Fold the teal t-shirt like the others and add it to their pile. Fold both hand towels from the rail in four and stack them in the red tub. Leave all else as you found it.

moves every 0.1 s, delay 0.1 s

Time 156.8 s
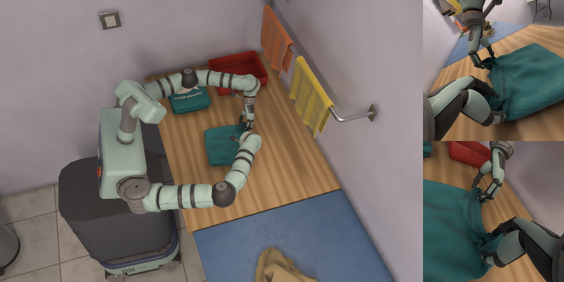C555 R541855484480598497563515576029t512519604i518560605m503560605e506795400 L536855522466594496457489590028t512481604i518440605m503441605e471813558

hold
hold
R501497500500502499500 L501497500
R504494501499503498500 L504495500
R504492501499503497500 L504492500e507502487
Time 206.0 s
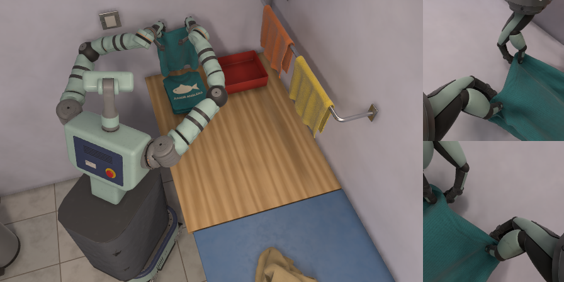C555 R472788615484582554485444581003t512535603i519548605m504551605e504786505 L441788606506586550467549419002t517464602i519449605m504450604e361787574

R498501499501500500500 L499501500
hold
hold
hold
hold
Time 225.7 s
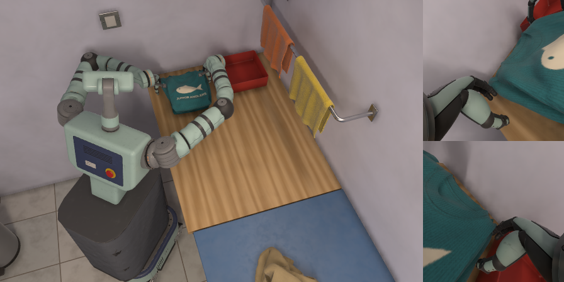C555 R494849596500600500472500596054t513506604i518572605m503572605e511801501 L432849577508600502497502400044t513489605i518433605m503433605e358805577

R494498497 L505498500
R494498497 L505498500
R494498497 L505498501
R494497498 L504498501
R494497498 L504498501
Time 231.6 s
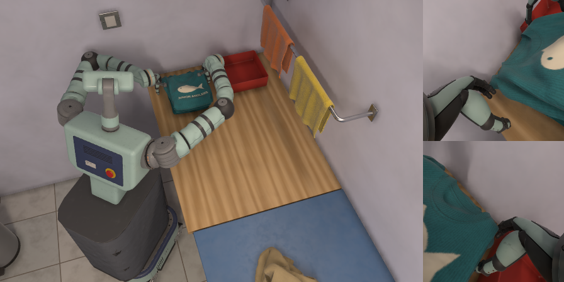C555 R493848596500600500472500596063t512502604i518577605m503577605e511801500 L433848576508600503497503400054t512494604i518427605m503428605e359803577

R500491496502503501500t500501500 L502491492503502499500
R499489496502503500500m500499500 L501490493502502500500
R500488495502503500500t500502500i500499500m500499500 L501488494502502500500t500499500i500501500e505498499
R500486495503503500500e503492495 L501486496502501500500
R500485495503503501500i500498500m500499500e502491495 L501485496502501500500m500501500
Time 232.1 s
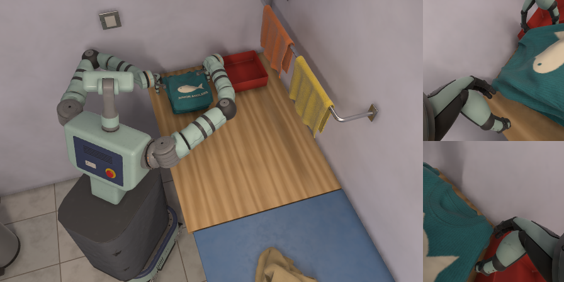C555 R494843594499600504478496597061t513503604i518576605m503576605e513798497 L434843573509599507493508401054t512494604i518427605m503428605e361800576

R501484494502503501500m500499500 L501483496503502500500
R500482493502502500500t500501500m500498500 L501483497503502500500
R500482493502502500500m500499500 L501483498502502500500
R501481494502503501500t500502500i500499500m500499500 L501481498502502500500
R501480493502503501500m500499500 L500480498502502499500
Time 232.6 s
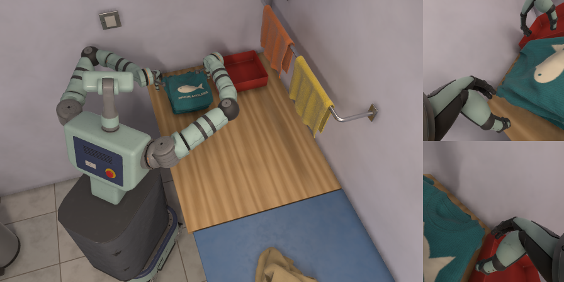C555 R494835592499600509483491598058t513504604i518574605m503574605e515792493 L435835572509599511490512401053t512493604i518428605m503428605e362794575

R501480492502503500500 L500480499503502499500t500499500i500501500
R501479492502503500500i500499500m500499500 L500479499503501500500e501495499
R501479492502503500500t500501500m500499500 L501479499503501500500
R501478492505505500500 L502478500505503499500
R501476491509507499500t500501500i500499500m500499500 L502477500508504499500m500501500
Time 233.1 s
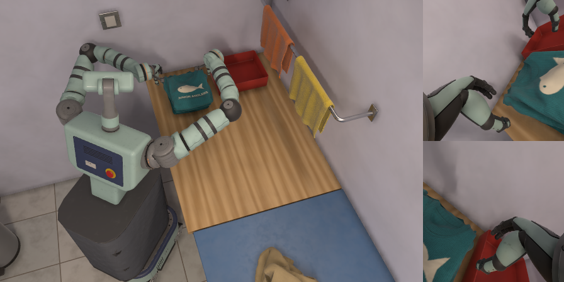C555 R495824588499599513489487598056t513505604i518573605m503573605e517788488 L436824572510598516487517402052t513493604i518429605m503428605e362788574

R501474489511508498500 L504474501511504498500
R502472488511508498500t500501500i500499500m500499500 L506472503511504498500
R502471487511508498500e503488482 L508470505511504498500
R503469487511508498500t500501500i500499500m500499500e502488483 L509469508511504498500t500499500i500501500
R504466486511509498500e503493484 L510467509511504498500
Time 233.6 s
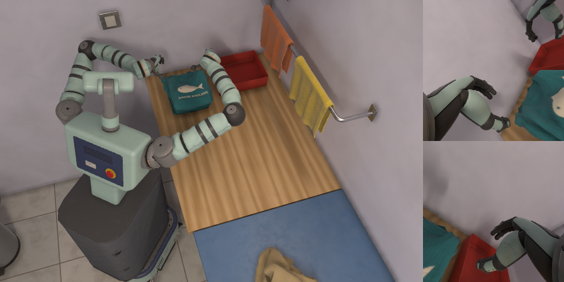C555 R497810583505594532503467594054t513506604i518572605m503572605e520781477 L440810574515593533480535409051t513493604i518429605m503429605e362783572

R504464486511509498500t500501500i500499500m500499500e503494485 L512465510511504498500e508506501
R504463485511508498500 L513463511511504497500e511508500
R505461484511508499500t500501500i500499500m500499500 L514462513511504497500
R505459483511509498500t500501500 L515460514511504498500
R505458483512509498500i500499500m500499500 L516458515511504498500
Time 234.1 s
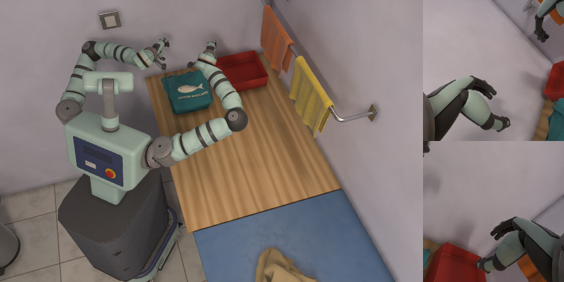C555 R500790576515585550516448584052t513507604i518571605m503571605e521777467 L448790581522584549475554419050t513492604i518430605m503429605e367783572

R506457483512508498500t500501500 L517456516511505497500
R506455482511508498500t500501500i500499500m500499500 L518455517511505497500t500499500m500501500
R506454482511509498500 L518454518512505498500
R506455482511509498500t500501500e497492493 L517455518512504498500
R503469487507506499500e497493496 L511469512508503498500
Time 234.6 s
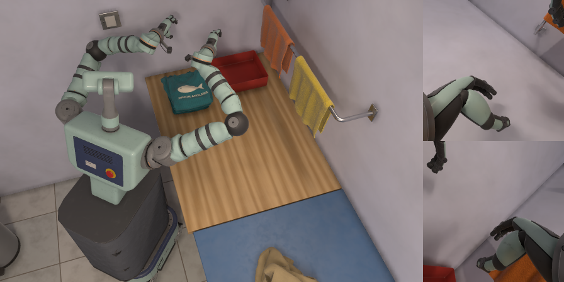C555 R505766567528571564527430566050t513508604i518570605m503570606e521774460 L458766591529572563471569434049t513492604i518430605m503430605e373780568

R500487495 L503487504
R498497500
R498500501500500499500
R498499500
hold
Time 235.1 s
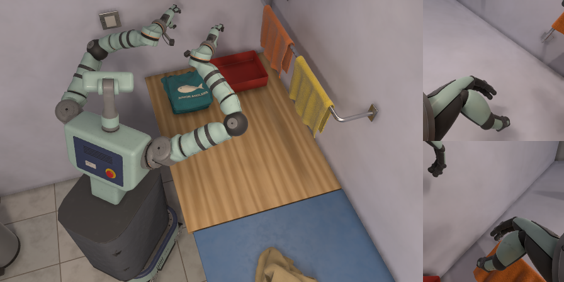C555 R506758564532567567529426560049t513508604i518570605m503570606e520772459 L461758595531567567471574439049t513491604i518430605m503430605e374777567

B501501496
L498498499 B503504486
B505508474
B508512463
B511515453
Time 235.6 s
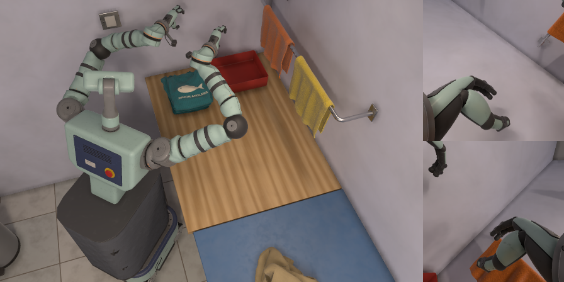C555 R510758560535567566531426559049t513508604i518570605m503570606e519772455 L467758593534567566468574441049t513491604i518430605m503430605e378777569

B513518444
B514520437
B515521431
B516522427
B517523425
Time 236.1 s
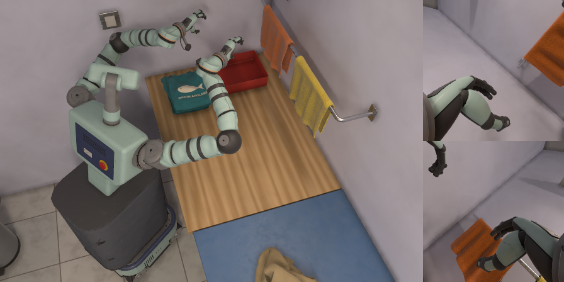C555 R526758542549567556544426551049t513508604i518570605m503570606e512772437 L491758584548567556456574449049t513491604i518430605m503430605e400777579

B517523424
B517522426
B516521430
B515520434
R498498499 B513518441
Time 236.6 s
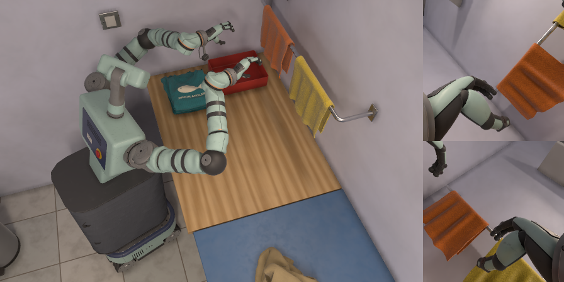C555 R540758513562567540556426536049t513508604i518570605m503570606e497772416 L519758563562567540443574464049t513491604i518430605m503430605e430777585

L498498499500500499500 B511516450
B509513459
B506509470
B504506482
B502502492
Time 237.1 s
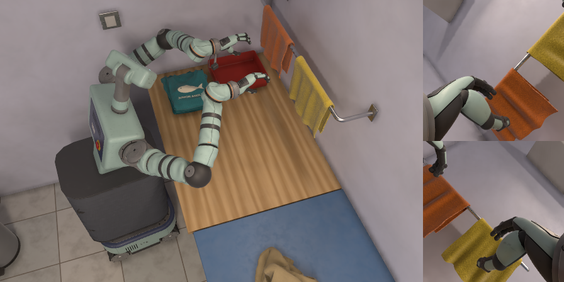C555 R545758494569567528562426526049t513508604i518570605m503570606e485772406 L533758546569567529438574474049t513491604i518430605m503430605e449777584

hold
hold
hold
L498499502
hold
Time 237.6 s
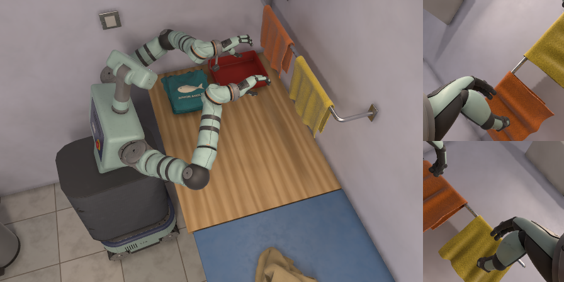C555 R545758491569567527562426525049t513508604i518570605m503570606e484772405 L534758544569567528438574475049t513491604i518430605m503430605e451777583

hold
hold
R502490512501501498500 L503491511501501498500i500501500
R506483525501501497500t500502500i500499500 L507483522501501497500m500501500
R507481531501501497500t500501500m500499500 L509481528501501497500
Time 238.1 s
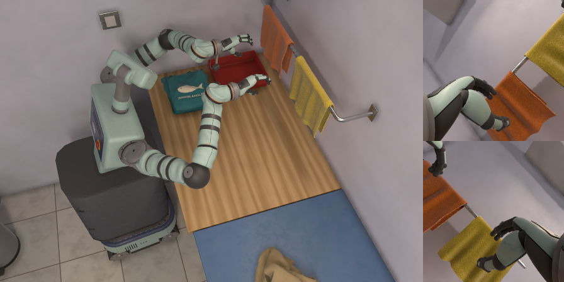C555 R546757493570566527562425524049t513508604i518570605m503570606e485771407 L535757546570566528439575476049t513491604i518430605m503430605e450777584

R506482530501501496500t500501500 L509482527501502496500t500499500m501500500
R506483527501502496500 L508483524501502496500m500501500
R506484525502502496500t500501500i500499500 L507484522501502496500m500500501
R506486525502501496500 L506486523501501496500i500501500m500501500
R506489525501501496500m500499500 L506489523502501496500t500499500
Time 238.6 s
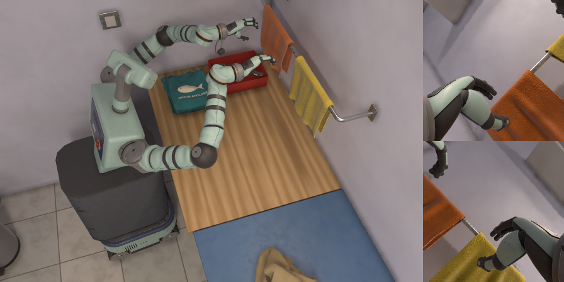C555 R551748509574561526558421521047t513509604i518569605m503569606e491767424 L541748560575561527443579479047t513491604i518430605m504431605e447776589

R507492524501501496500 L506493522502502496500
R507495524502501496500e504498526 L505495522501502497500
R506497523502501496500 L505497521501501497500
R505498522501501497500 L504498521t500499500i500501500
R506499522501501498500 L504499520500501498500
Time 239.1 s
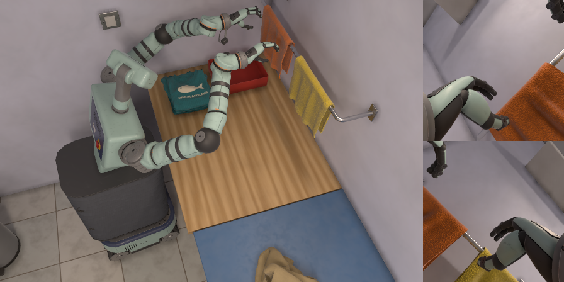C555 R556745523579556526553417518046t513510604i518568605m503569606e493765438 L545745573579556526447583483046t513490604i518431605m504432605e445777594

R507499521501501498500 L504499519500501498500e497503506
R507499520500501498500 L503499520501501498500e496502507
R506498520500501498500t500501500m500499500 L503498519501501498500m500501500
R505498520501501498500i500499500 L503498519500501498500
R505498519501501498500 L502498518500501498500
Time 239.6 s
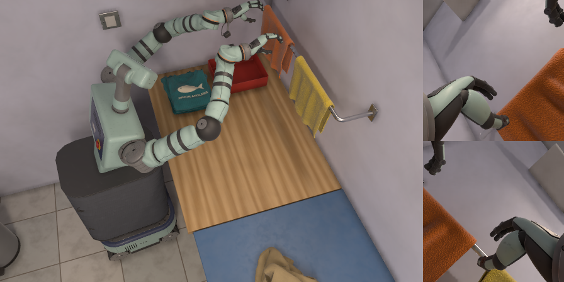C555 R561745535581553525551415516046t513510604i518568605m503568606e494766451 L548745584581553525450585484045t513489604i518432605m504432605e443779597

R506499518501501497500 L502499517501501498500
R505499516 L501499515501501498500
R502499509 L500499509
R499498502 L499498502
hold
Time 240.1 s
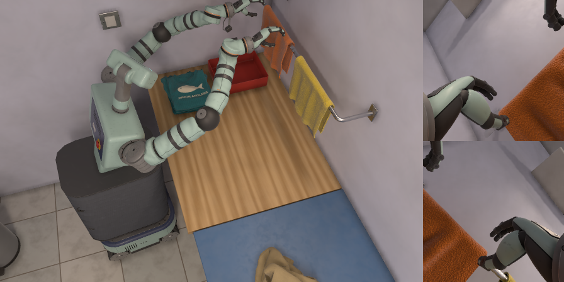C555 R564745544583551524548414514045t513511604i518568605m503568606e493767462 L550745593583550524452587486045t513489604i518432605m504432605e441780600

hold
hold
hold
R499499499
R500499498
hold
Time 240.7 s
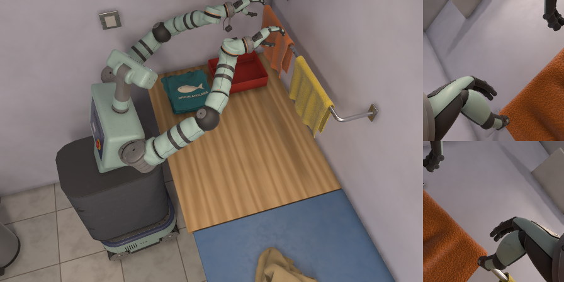C555 R564745544583550524548414514045t513511604i518568605m503568606e493767462 L550745593583550524452587486045t513489604i518432605m504432605e441780600

hold
R498498499
hold
R500500500 L500500500
R504502501 L504502501
R508503501 L508504502
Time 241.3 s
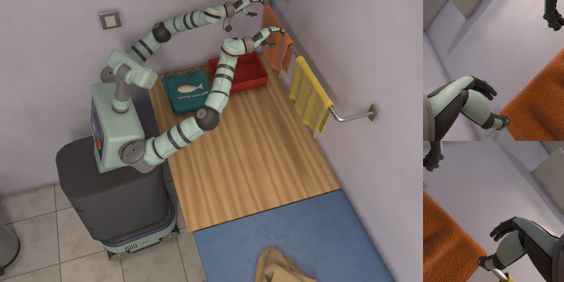C555 R565745544583550524548414514045t513511604i518568605m503568606e493768462 L550745593583550524452587486045t513489604i518432605m504432605e442780600

R509504501 L509505502
R508504502 L508504502t500499500i500501500
R507504502 L507504502
R507504502 L507504501
R508503501 L507504502
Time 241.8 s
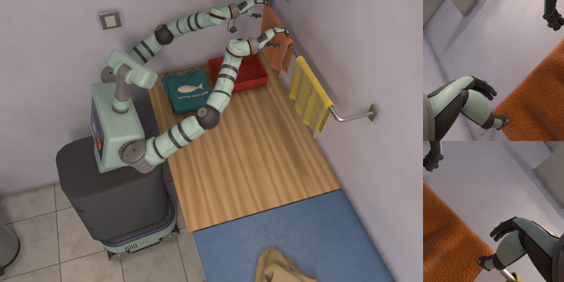C555 R570748546583550525548414514045t513511604i518568605m503568606e494770466 L555748595583550524452587486044t513489604i518432605m504432605e444782597

R508503501t500501500i500499500m500499500 L508504502m500501500
R508504502 L508504502
R505503501 L505502501
R501501500 L501500499
hold
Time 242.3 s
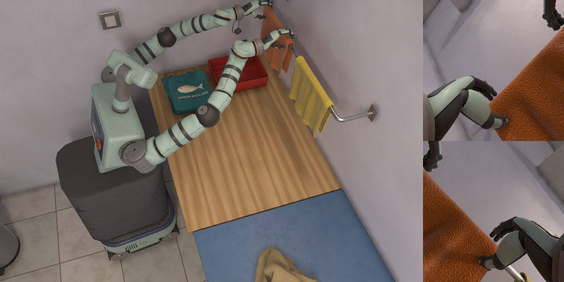C555 R575750547583550525548414514043t513512604i518567605m503567606e494772470 L560751596583550524452587486043t513489604i518433605m504433605e447782594

hold
hold
hold
hold
hold
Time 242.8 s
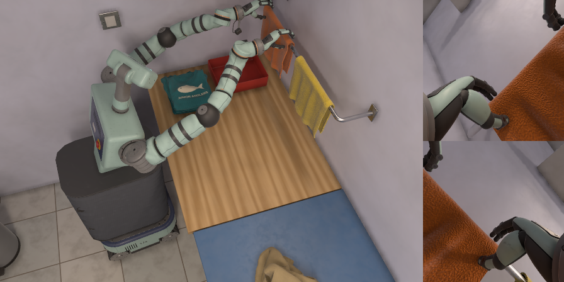C555 R575750547583550524548414514043t513512604i518567605m503567606e494772470 L560751596583550524452587486043t513489604i518433605m504433605e447782594

hold
hold
hold
hold
hold
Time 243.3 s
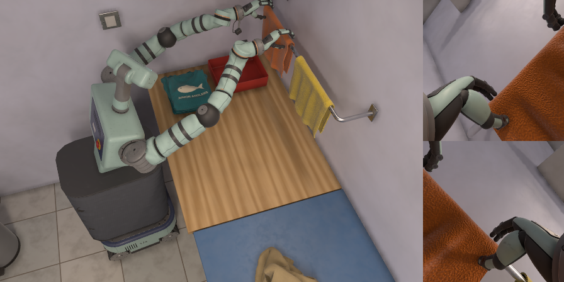C555 R575750547583550524548414514043t513512604i518567605m503567606e494772470 L560751596583550524452587486043t513489604i518433605m504433605e447782594

hold
Rt500503500i500497500m500496500 Lt500497500i500503500m500503500
Ri500498500m500498499 Li500502500m500501500
Rt500507499i500495499m500497499 Lt500493500i500504500m500502500
Rt500501500i500499500m500499500 Lt500499500i500500501
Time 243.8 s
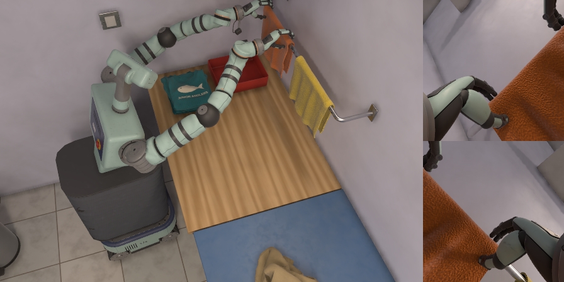C555 R575750547583550524548414514039t513513604i518565605m504565605e494772470 L560751596583550524452587486040t513487604i518434605m504435605e447782594

Rt500505500i500497500m500497500 Lt500495500i500504500m500502500
Rt500499500i500501500m500501500 Lt500501500i500501500
Rt500504500i500497500m500499500 Lt500496500i500503500
Rt500501500m500497500 Lt500499500i500502500m500502500
Rt500502500i500499500m500499500 Lt500498500m500501500
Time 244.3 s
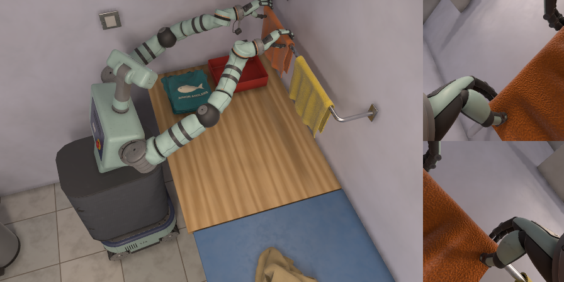C555 R575750547583550524548414514033t513517604i518562605m504563605e494772470 L560751596583550524452587486033t513483604i517438605m504437605e447782594

Rt500507499i500496500m500497500 Lt500493499i500505499m500503500
Rt500501500i500499500m500499500 Lt499500500i500501500m499500500
Rt500505499i500496499m500498499 Lt500495499i500504499m500502499
Rt500509498i500493499m500496499 L498499498t501491498i500507499m500504499
Rt501510498m500496499 Lt501488497i500509498
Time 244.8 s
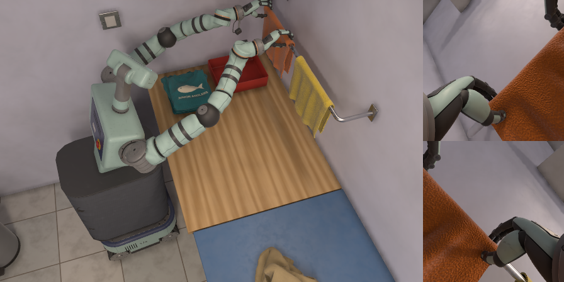C555 R575750547583550524548414514025t513522604i518558605m504560605e494772470 L560751596583550524452587486026t513479604i517441605m503439605e447782593

Rt500507499 Lm500504500
Rt501508499i500495499m500497500 Lm500504500
Rt501509498i500493499m500496500 Lt500493498i500509498
Rt501510497i500492498 Lm500504499
Rt501511497m500495499
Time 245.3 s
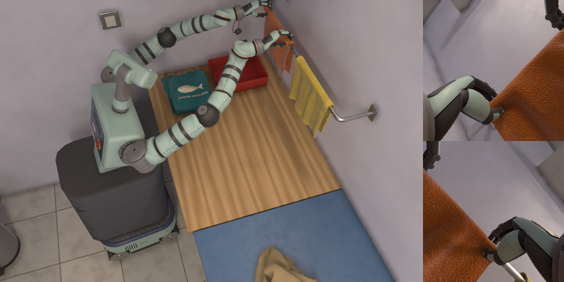C555 R575750547583550524548414514019t513525604i518556605m504556605e494772470 L560751596583550524452587486018t513473603i518442605m504442605e447782593

Ri499492498 Lt500493498
Lm500504499
Ri499492498
Rt501511497 Lt500492498i499509498
hold
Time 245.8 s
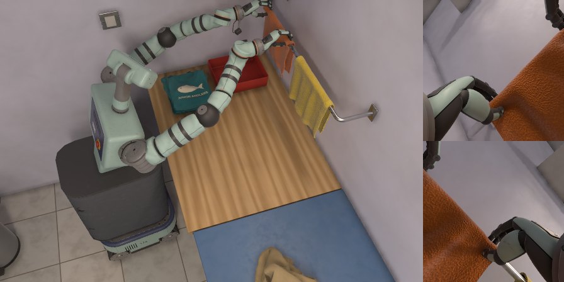C555 R575750547583550525548414514018t513525604i517556605m503556605e494772470 L560751596583550524452587486018t513473603i518442605m503442605e447782593

Ri500491498 Li500510498
Lm500505499
Rt501512497m500495499 Lt501492498
hold
Li499511497m500505498
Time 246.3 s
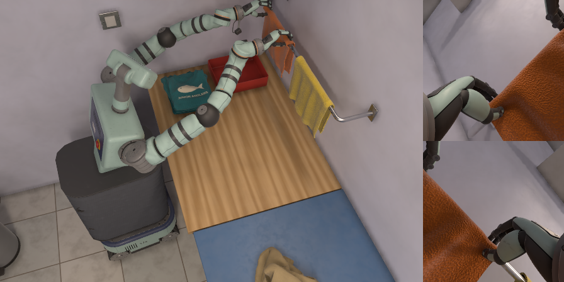C555 R575750547583550525548414514018t513525604i518555605m503556605e494772470 L560751596583550524452587486018t513473603i518443605m503442605e447782593

Ri500490497m500494498 Lt501491497
Rt501513496
hold
hold
Lt501491498
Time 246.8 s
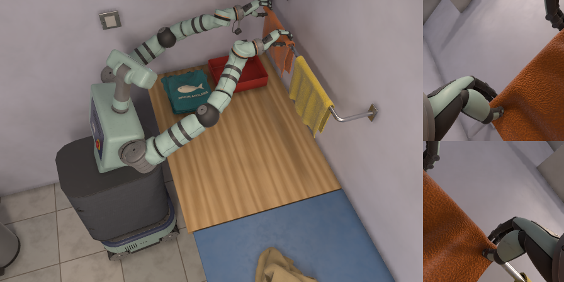C555 R575750547583550525548414514018t513526604i518555605m503556605e494772470 L560751596583550524452587486018t513473603i517443605m503442605e447782593

hold
R499499499 L498499499
R498499498e499498502 L498499499
R497498498 L497499499m500506498
R497498498 L496498499
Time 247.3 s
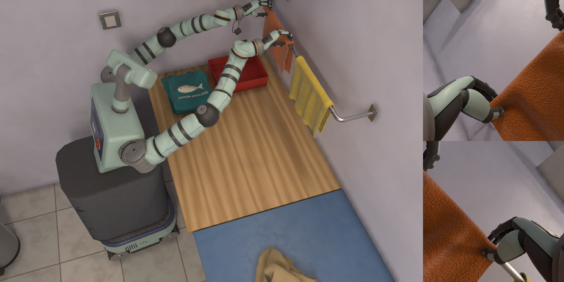C555 R575750547583550524548414514017t513526604i518555605m503555605e493771470 L560750596583550524452587486017t513473604i517443605m503442605e447782594

R497498498 L496498498
R497498499i499492498
R498499499 L498500499t500492497i500509498
R500499499m500497499 L499500500m500503500
R499499499 L499499500i500505499
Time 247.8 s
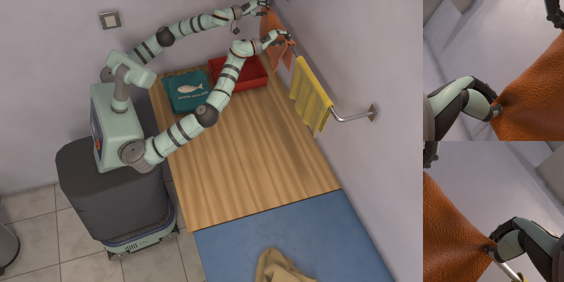C555 R573749547583550524548413514006t513533602i518550604m503553604e493771469 L558750595583550524452587486007t514467602i517449604m503447603e446782594

R498499499
R498498498i500495498m500496499 L498499499i500506499
R497497498t501506498 L497498499m500502500
L497498499t500494498
R496498498 L497498499t500493498i500506498m500502499
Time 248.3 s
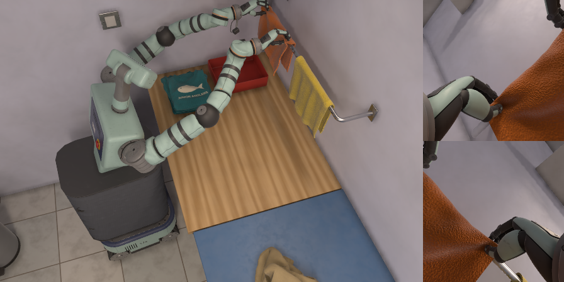C555 R572749546583550524548414514005t513533602i518549604m503552604e493770468 L558749595583550524452587486005t514468602i518451604m503448604e446782595

R496497498i499495499 L497498498m501502499
R497497498 L496497498m501503499
R497498498 L496497498
R496498498t501507498i500494498m501497499 L496497498t500492498
R496497498 Li499506498
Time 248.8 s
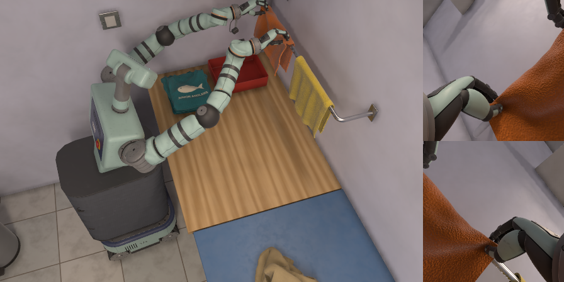C555 R572748546583550524548414514004t513533602i517549604m503550604e493770467 L557749595583550524452587486004t514467603i518451604m504450604e445782596

R496497498 L497497499
R496498498 L496497499t500492497i500507498
R497498498 L496497498m500503499
R497498498 L496498498i500508497
R497498498 L496498498
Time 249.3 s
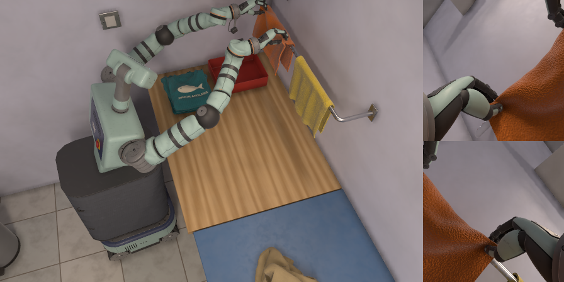C555 R570748546583550524548414514004t514533603i518549604m504550604e493769466 L556748595583550524452587486004t514467603i518451605m504450604e445782597

hold
R498498499t500508497
L499498499
hold
hold
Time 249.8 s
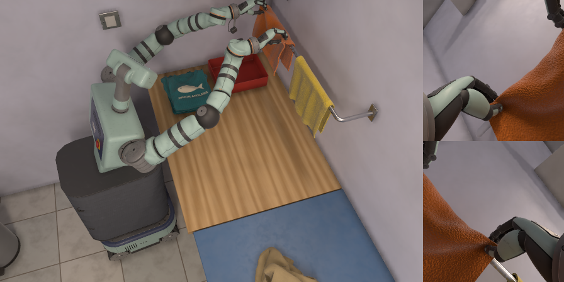C555 R570747546583550524548414514004t514533603i518549604m504550604e493769466 L555748595583550524452587486004t514467603i518451605m504450604e445782597

hold
hold
R498499498
hold
hold
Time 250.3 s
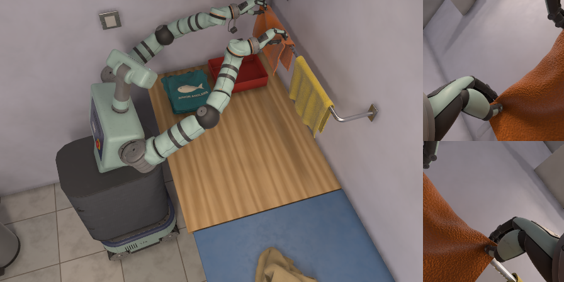C555 R570747546583550524548414514004t514533603i518549604m504550604e493769466 L555748595583550524452587486004t514467603i518451605m504450604e445782597

hold
hold
hold
hold
hold
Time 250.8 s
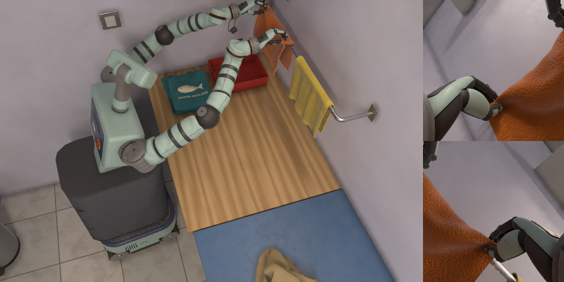C555 R570747546583550524548414514004t514533603i518549604m504550604e493769466 L556748595583550524452587486004t514467603i518451605m504450604e445782597

hold
hold
R496492498 L496492498
R494486497500500501500t501511496i499491497m500496499 L494486498500500501500t500488495i499510496m500504498
R493484497t501512495 L493483497t501487495i499511496m500505498
